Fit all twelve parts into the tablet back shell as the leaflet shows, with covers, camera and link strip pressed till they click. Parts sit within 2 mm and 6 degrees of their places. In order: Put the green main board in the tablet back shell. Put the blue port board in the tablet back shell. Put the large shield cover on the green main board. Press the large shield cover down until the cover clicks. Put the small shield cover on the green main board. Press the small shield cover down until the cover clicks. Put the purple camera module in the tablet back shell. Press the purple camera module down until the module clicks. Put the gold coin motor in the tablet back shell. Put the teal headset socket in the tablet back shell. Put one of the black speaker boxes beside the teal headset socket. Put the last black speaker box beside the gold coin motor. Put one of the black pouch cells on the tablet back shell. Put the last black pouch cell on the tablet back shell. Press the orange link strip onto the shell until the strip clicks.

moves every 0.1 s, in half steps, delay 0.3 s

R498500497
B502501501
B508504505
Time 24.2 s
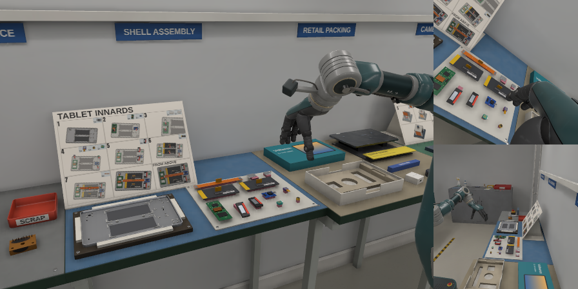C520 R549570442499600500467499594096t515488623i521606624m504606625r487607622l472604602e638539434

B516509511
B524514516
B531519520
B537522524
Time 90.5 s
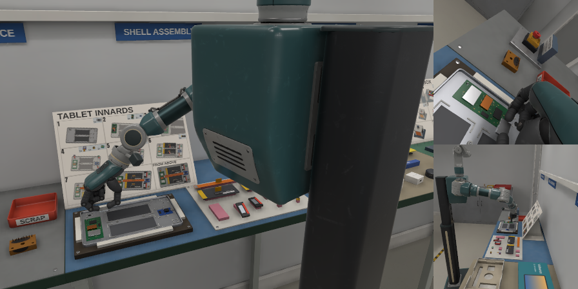C520 R420619448499600500409499459009t518530607i518562608m506544566r490541559l478540554e513530474

R501512497
Rt499502498i501495498
hold
R501500497
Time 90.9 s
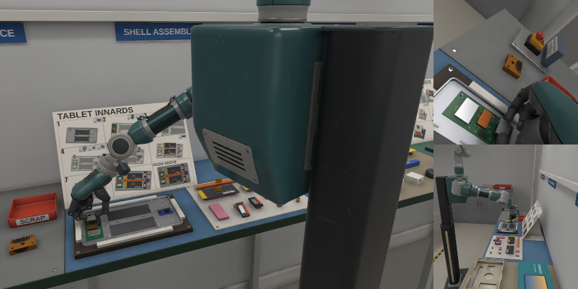C520 R414623445499600500409499459009t518530607i518562608m506544566r490541559l478540554e507536469

hold
hold
hold
hold
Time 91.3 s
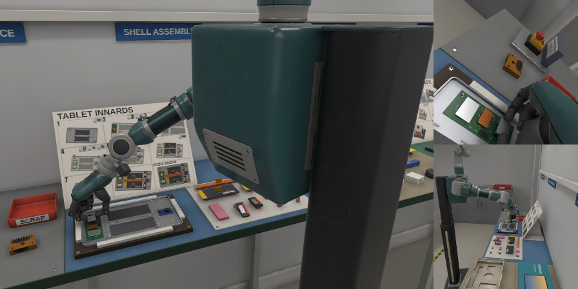C520 R415624444498600500409499459009t517530607i518562609m506544566r490541559l478540554e507536469

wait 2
R502500499
hold
R501500497
hold
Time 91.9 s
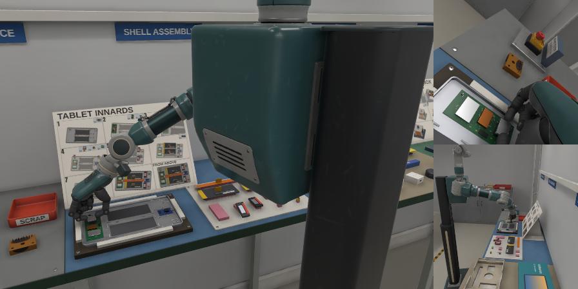C520 R415624444498600500409499459009t517530607i518562609m506544566r490541559l478540554e507536469

hold
R501502497496500497500
R501504497492502498500
R502506499489502497500
R502506499489502497500
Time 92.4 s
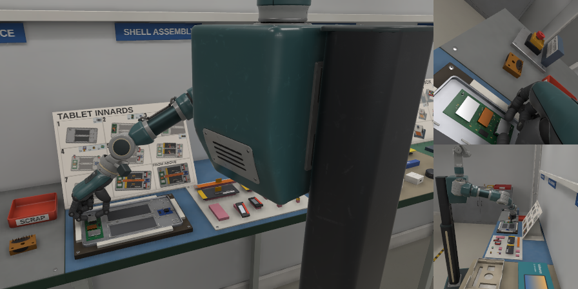C520 R415624445499600500409499459009t517530607i518562609m506544566r490541559l478540554e507536469

R501508497492502498500
R501508497e497506495
Re495500496
hold
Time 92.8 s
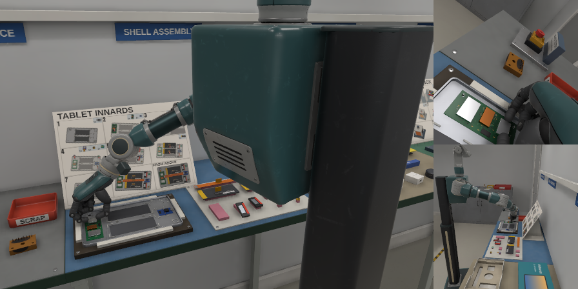C520 R415625444501600492408498460009t517530607i518562609m506544566r490541559l478540554e508541468

hold
hold
hold
Rt499501499i500497499
R501504497t500501500i500499500
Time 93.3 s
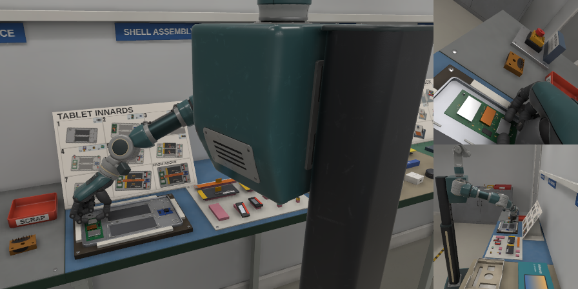C520 R415626444501600491408498460009t517530607i518562608m506544566r490541559l478540554e508542468

Rt500499500i500501500
Rt500498500i500502500
Rt500497500i500503500
Rt500496500i500504501
Rt500498500i500505501
R498500497i499505501
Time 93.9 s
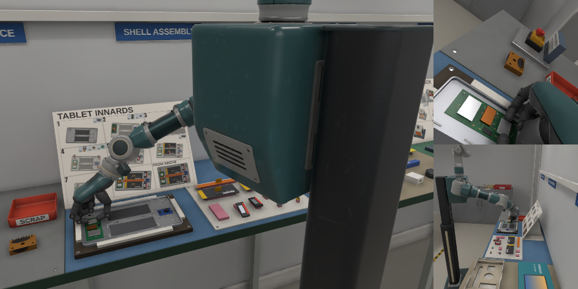C520 R415626444501600491408497460010t517528607i518563608m506544566r490541559l478540554e508542467

Ri499505501
R501496497
R503490498503500501500
R510488501507500501500
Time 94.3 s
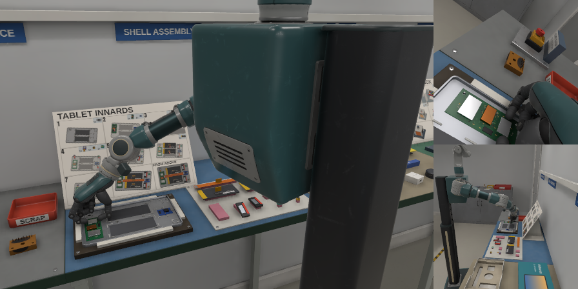C520 R415626445501600491408497460015t517526607i518566608m506544566r490541559l478540554e508542467

R519492505513500502500i500499500m500499503r500500502l500500502
R522498506513502502500t500501500m500499505l501498503
R518504504510500501500i500498499m500500505l501498503
R510508501m500500504r500500502l501499503
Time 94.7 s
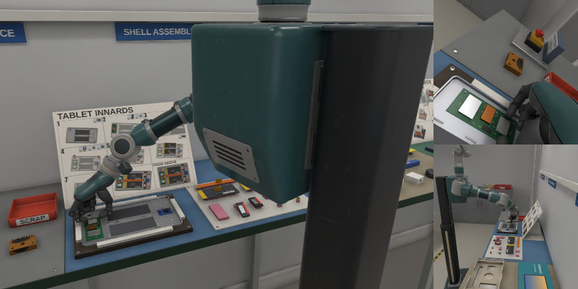C520 R416625445500600495408498460016t517526607i518569609m506544566r490541559l478540554e509539469

R503510498m500500503
R502512499r500500502
R502516499i499500501r500500502l500500501
R503520498i499501502r500500502
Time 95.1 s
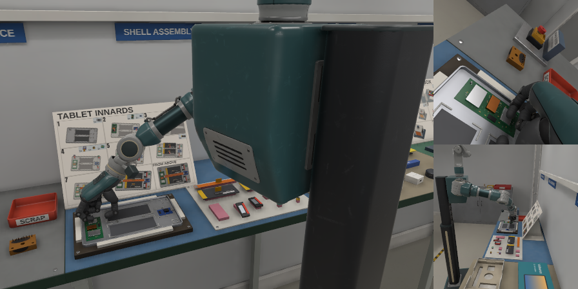C520 R419626447499600500408499460014t517527607i518567607m506544573r490541562l479538557e510535471

R503524498
R504526500i499502504r500499501
R506526499i499503505
R506528499
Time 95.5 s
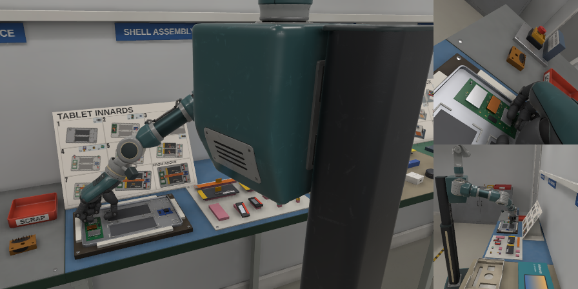C520 R419627446498600500408498460013t517527607i518566605m506543574r490541565l479538559e510537470

Ri498504505
R506522499i498505506
R507514501
R507504501i498506507
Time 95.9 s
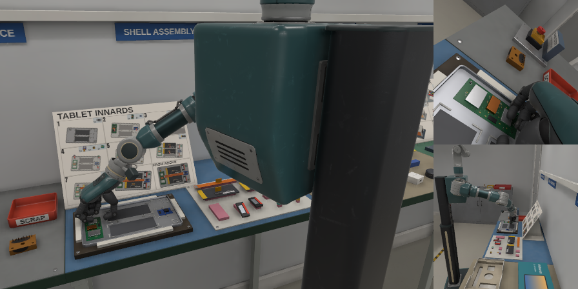C520 R419627447497600500408497461013t517527606i518565605m506543574r490540565l479538559e510538470

R506494499e495476503
R504488500e495474503
R502488499i499505504e497484502
R503492496i499503501e498492501
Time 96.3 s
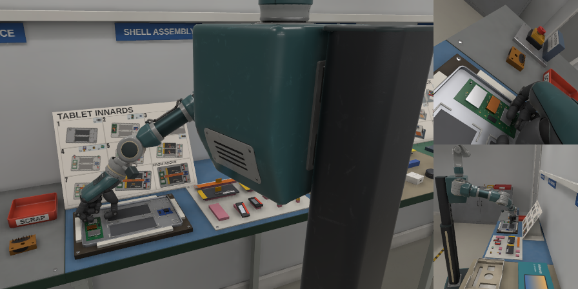C520 R419626447498600500408498460013t517527607i517566608m506543574r490540565l479538559e510537471

R502494495i501498497l500501501e500498500
Ri501496496r500500501e500502500
Ri501496497
Ri500498498
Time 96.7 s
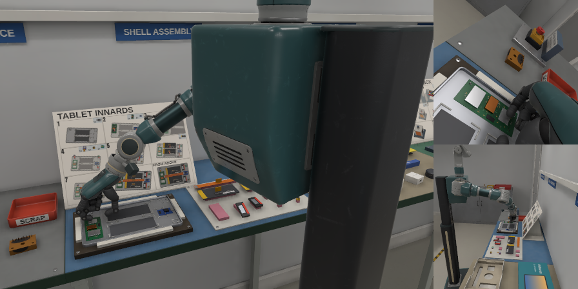C520 R420624447499600500408500460016t517526607i516572612m506544574r490540565l479539559e509533471

Ri500499499
Ri500498500
R501492497t500500499i500499499
R503482498t500505498i501494498m500500499r500500498l500500499e510498506
R521476504t500502500i500499500m500500501r500501500l501500500e528496517
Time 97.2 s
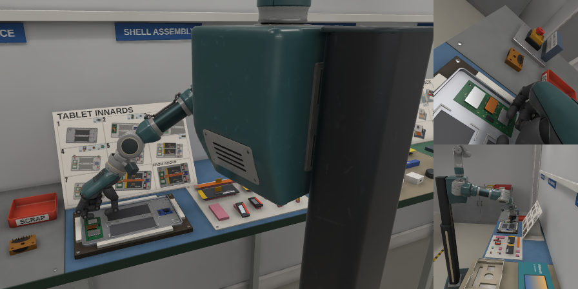C520 R420624447499600500408500460014t517527607i517567608m506544574r490540566l479539560e509532471

R544480512t501504499i501496499m500500499r500500499l500500499e542490527
R569488521t500498501i500501501m500500501r500500501l500499500e558482534
R588496526t500499501e573482537
R599500529t500499501l500500501
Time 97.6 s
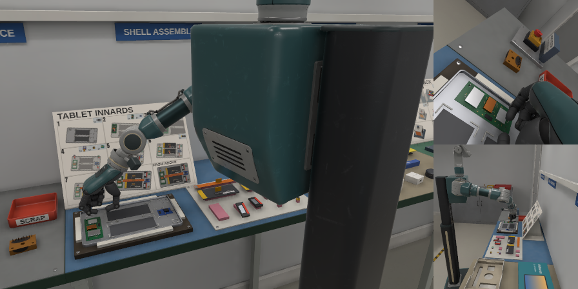C520 R422620448499600500408500460009t517530606i518564607m506543574r490540566l479539559e512531473

R603500532
R605500533e597490526
R604500531e596486520
R604500531
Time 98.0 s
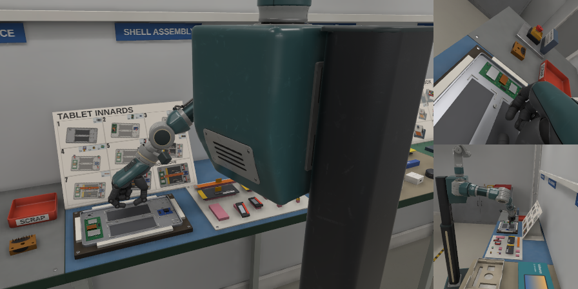C520 R442619454499600501408499460010t517529607i518564608m506543574r490540566l478539560e527526481

R604500531
R607500532
R605500533e607502491
R604500531
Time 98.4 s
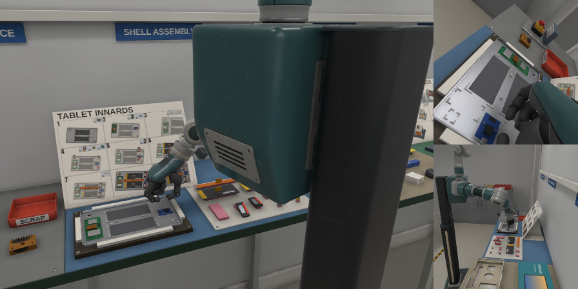C520 R464619462499600501408499460009t518529607i518564608m506543574r490540566l478539560e549524486

R603498532
R604500531
R604500534
R604500534
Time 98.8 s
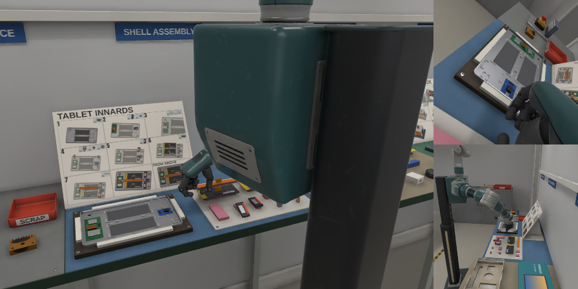C520 R487619470499600501408499460009t518529607i518564608m506543574r490540566l478539560e573524484

R604500534e578492459
R605498533e569484459
R604498534e562486459
R604500534e556492457
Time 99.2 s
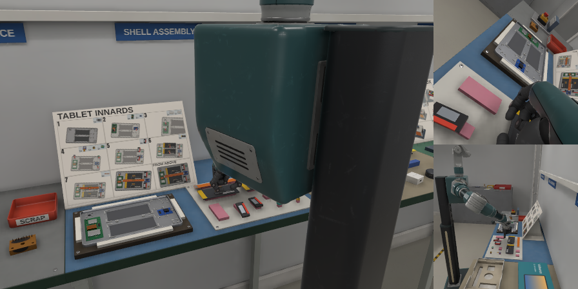C520 R510619478499600501408499460009t518529607i518564608m506543574r490540566l478539560e595525475

R604500534
R601500533
R595500530
R580502524
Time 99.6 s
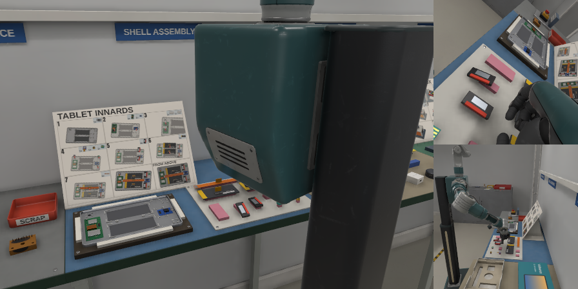C520 R533619486499600501408499460009t518529607i518564608m506543574r490540566l478539560e609522466

R564506519
R541512512
R519516505
R504512500
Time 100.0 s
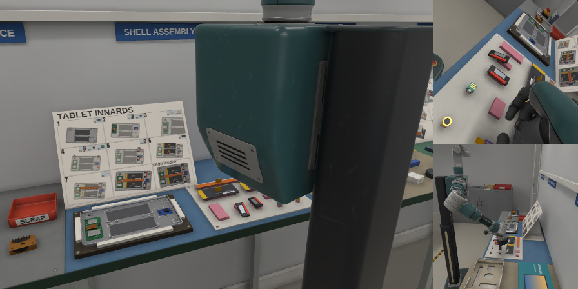C520 R552620492499600501408499460009t518529607i518564608m506543574r490540566l478539560e616520459

hold
hold
hold
hold
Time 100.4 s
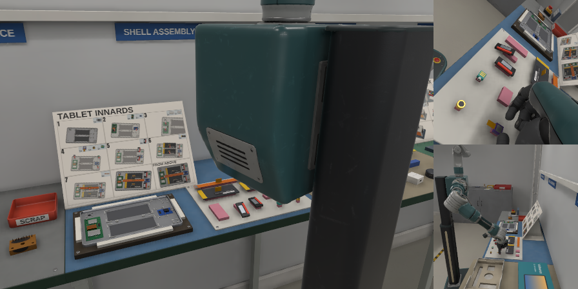C520 R556623494499600500408499460009t518529607i518564608m506543574r490540566l478539560e616521459

R499502498
R498508497499500498500
R497514495
R496516497
R498512497
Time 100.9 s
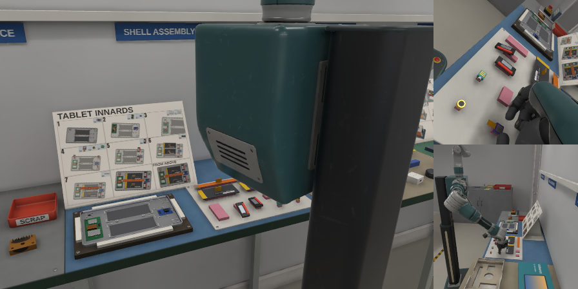C520 R556623494499600501408500460009t518529607i518564608m506543574r490540566l478539560e616521459

R500508496
R501504497
hold
hold
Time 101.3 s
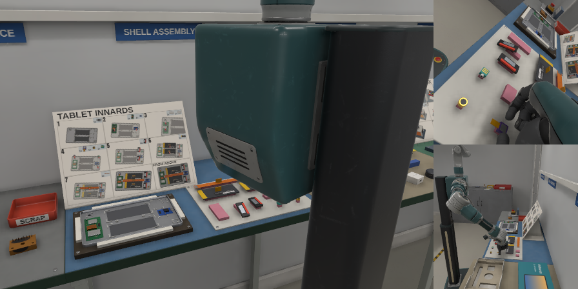C520 R556626493500600500408500460009t518529607i518564608m506543574r490540566l478539560e615522461

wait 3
Rt500503500i500497500
R498498497t500505500i500495500
Ri500495500
Rt500503500i501495500
Ri501495500
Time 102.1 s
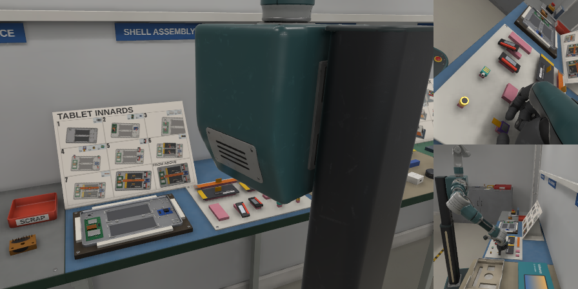C520 R556627494500600500408500460009t518530607i518564608m506543574r490540566l478539560e614522461

Rt500497499i500499499
Rt500500498i500498498m500500498r500500498l501500498
Rt500502498m500500497r500500497
Ri500497499m500500497r500500497l501500497
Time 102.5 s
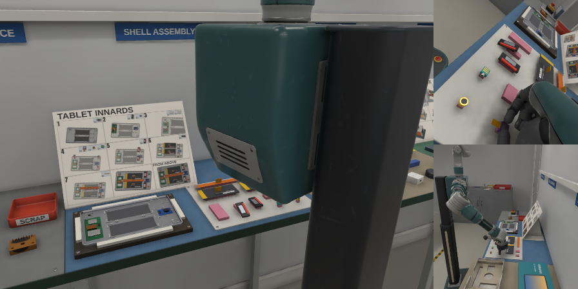C520 R556627493500600500408500460002t518534607i519559609m507543574r490540566l478539560e614522461

Rm500500497r500500497
Rm500500497r500500497l500500497
Ri501496498m500500497r500500497
Rm500500497r500501498l500501498
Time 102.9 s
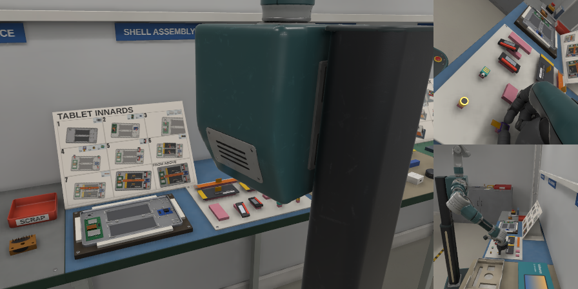C520 R556627493500600500408500460003t518533606i518558608m507544572r490540564l479539558e614522461

hold
R499490498
R496480497r499501499l500501499
R487466493
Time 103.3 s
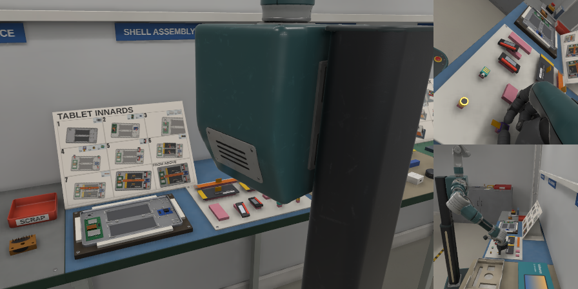C520 R556627493500600500408500460002t518533606i519558608m507544568r490540560l479540555e614522461

R474458490
R447466484
R418482477500502500500
R399494472
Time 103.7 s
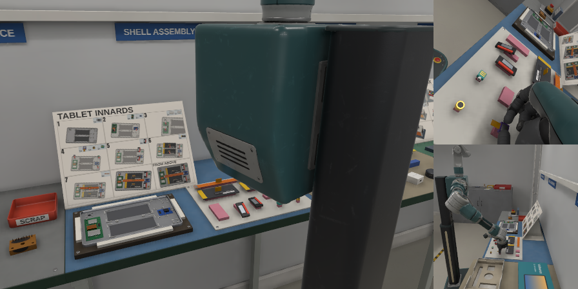C520 R555623493500600500408500460002t518533606i519558608m507544567r490541559l478541554e616521460

R393498468e456508541
R390498468500502500500
R391498469
R393500468501502502500
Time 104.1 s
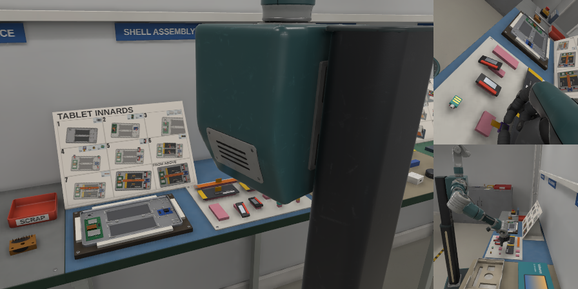C520 R539618489500600500408500461002t518533606i519558608m507544567r490541559l478541553e613522463

R393498468e428510543
R393498468e417504544
R393498468500502500500
R393498468
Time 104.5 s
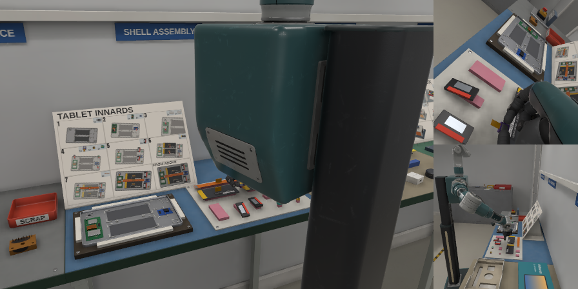C520 R515619483500600500407500462002t518533606i519558608m507544567r490541559l478541553e600524473

R393498468501502502500
R392498467501502502500e397498525
R391498469e390490520
R391498469503502501500e390496511
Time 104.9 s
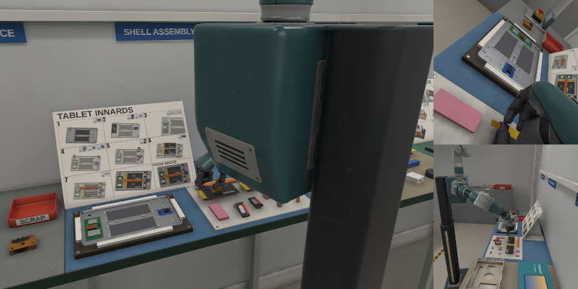C520 R492618477500600500407500463002t518533606i519558608m507544567r490541559l478541553e581525482

R393498468e394504502
R393498468501502502500e399508495
R393498468e399510488
R393498468501502502500e402512481
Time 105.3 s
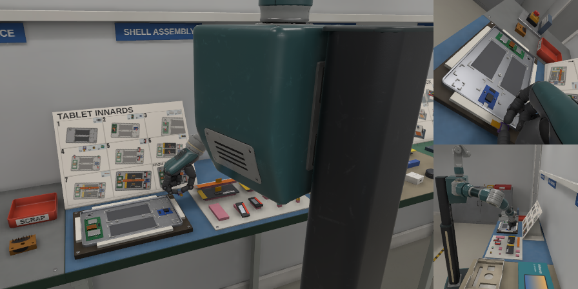C520 R468618470500600500407500464002t518533606i519558608m507544567r490541559l478541553e557524486

R393498468e406516475
R393500468500502500500e406522468
R393500468500502500500
R397498471501502502500
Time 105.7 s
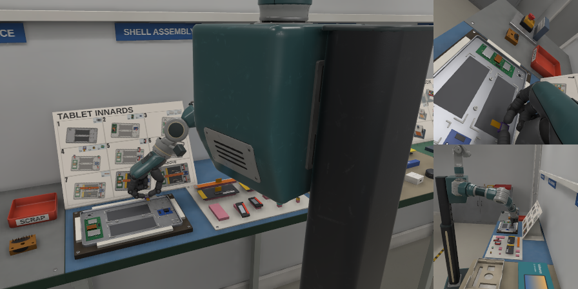C520 R445618464500600500406500465002t518533606i519558608m507544567r490541559l478541553e535525483

R406500472
R423508477501502502500
R444518481
R472522491
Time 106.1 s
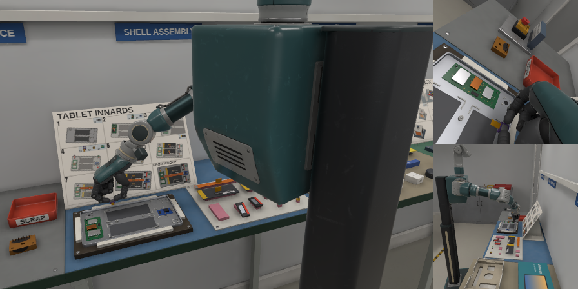C520 R422618458500600500406500466002t518533606i519558608m507544567r490541559l478541553e515531475

R491520496e487516485
R500512500
hold
R503500496
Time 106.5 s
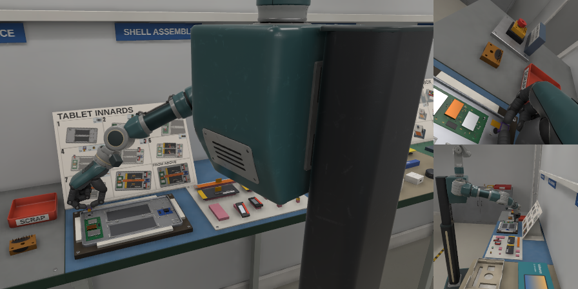C520 R409622454500600500406500467002t518533606i519558608m507544567r490541559l478541553e505538467

hold
hold
hold
R498502497500502496500
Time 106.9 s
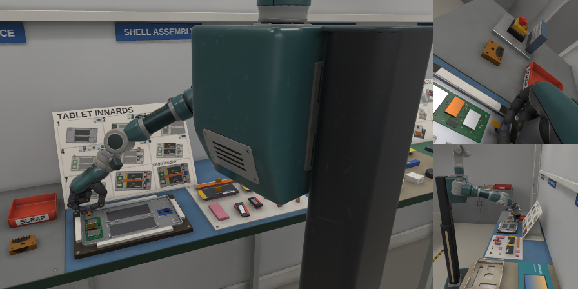C520 R409623454499600500406499467002t518533606i519558608m507544567r490541559l478541553e505538466

R498504497499502494500
R500506496497502495500
R501508497497502495500
R499508498
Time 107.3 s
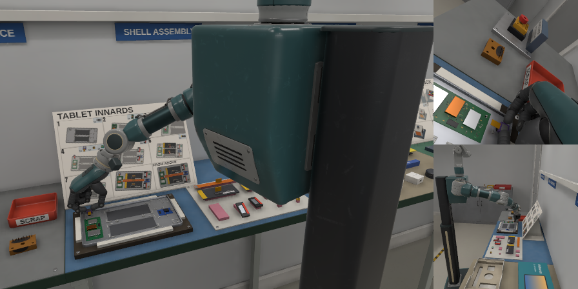C520 R409624454501600500405501468002t518533606i519558608m507544567r490541559l478541553e504538466

R499504498
R501502497
hold
hold
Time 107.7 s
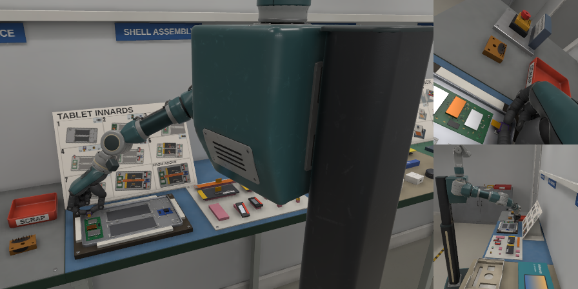C520 R409626454504600498405503469002t518533606i519558608m507544567r490541559l478541553e503540464

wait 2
Rt500501500i500498499
R502502499t500499500i500499500
Ri500501500
Rt500498500i500502500
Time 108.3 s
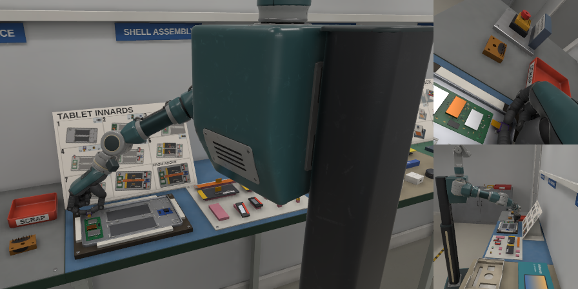C520 R409626454504600498405503469002t518533606i519558608m507544567r490541559l478541553e503540464

R501496497t500497500i500504500
R501490497t500497500i499504501
R501488497t500499500i499504501m500500501r500500501l500500501
R501488497m500500504r500500502
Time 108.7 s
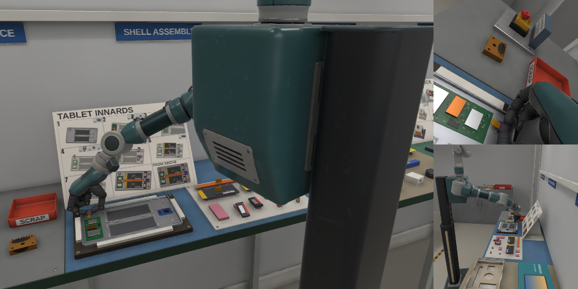C520 R409626454504600498405503469004t518532606i519558607m507544567r490541559l478541553e503541464

Rt500501500m500500505l500500503
Rm500500505r500500502l501498503
R501498497r500500502l501498503
Rm500500502r500500502l501499503
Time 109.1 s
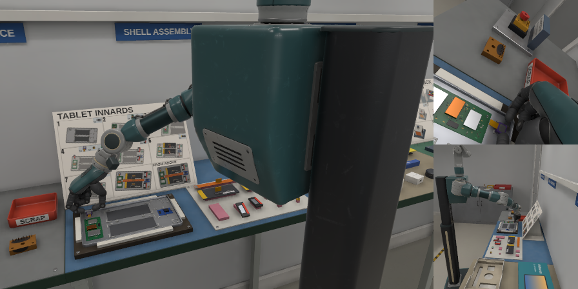C520 R409624454504600498405503469009t518530607i518563608m507543568r490541560l478541554e503539465

R501498497501498502500t500503500i501497500r500499504
R503500496503492505500t500505500i501494500
R503502498506486510500
R503500498505488509500i500494500
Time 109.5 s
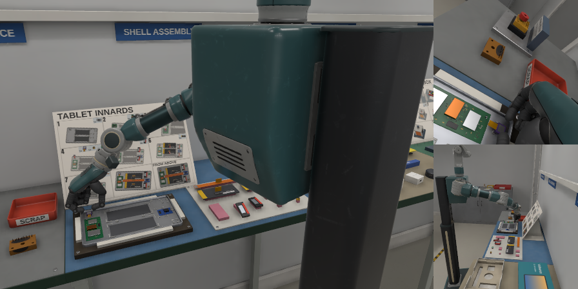C520 R409624454504600498405503469008t518530606i518563608m507543573r490541563l479539558e503539465

Ri500494500
R500498496498504497500t500502500i501494500
R498500497497508495500t500502500i501496499
R498502497502502499500t500503500
